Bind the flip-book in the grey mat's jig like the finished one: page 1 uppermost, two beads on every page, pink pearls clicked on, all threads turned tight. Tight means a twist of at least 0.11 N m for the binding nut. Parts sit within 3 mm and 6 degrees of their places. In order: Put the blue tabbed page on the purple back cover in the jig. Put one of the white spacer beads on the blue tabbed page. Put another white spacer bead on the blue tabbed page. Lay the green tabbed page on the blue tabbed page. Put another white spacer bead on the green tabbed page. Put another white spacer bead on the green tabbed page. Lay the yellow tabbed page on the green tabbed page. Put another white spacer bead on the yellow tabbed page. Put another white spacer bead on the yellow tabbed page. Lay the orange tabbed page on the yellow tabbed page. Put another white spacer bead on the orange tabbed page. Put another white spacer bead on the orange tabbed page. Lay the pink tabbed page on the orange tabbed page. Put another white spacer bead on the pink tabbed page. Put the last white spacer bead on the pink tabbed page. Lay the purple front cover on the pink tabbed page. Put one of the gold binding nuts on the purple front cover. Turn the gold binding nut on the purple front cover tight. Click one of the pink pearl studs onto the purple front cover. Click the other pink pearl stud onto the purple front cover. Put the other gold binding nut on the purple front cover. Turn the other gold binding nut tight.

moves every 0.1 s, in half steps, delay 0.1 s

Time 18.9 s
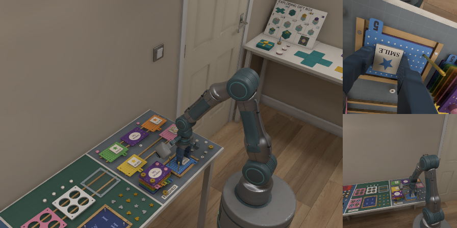C538 R525836579494600494438492422059e580697553

R499500498500500500500
hold
hold
hold
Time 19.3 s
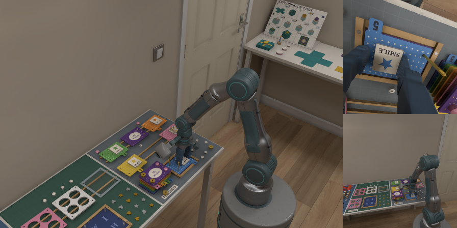C538 R525836579494600494438492422059e580697553

hold
R498482497
R501466497497502499495
R510458506485506490500
R522462520470510480491
R528474535458516471500
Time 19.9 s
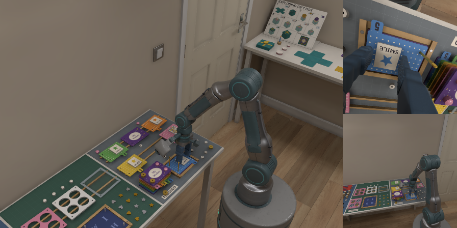C538 R526830580498599487435489425050e581697554

R535482538451518466492
R538490539446520461500
R538494539444520460493
R538498539444520460500
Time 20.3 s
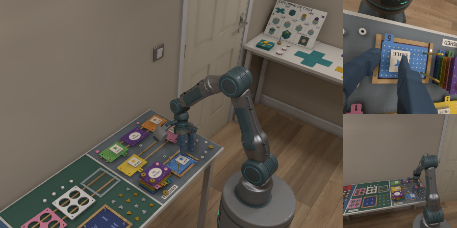C538 R533826588519584449421482441032e571707573

R537502537445520462494
R535506538448520465500
R532510537454516466500
R528520530466512476500
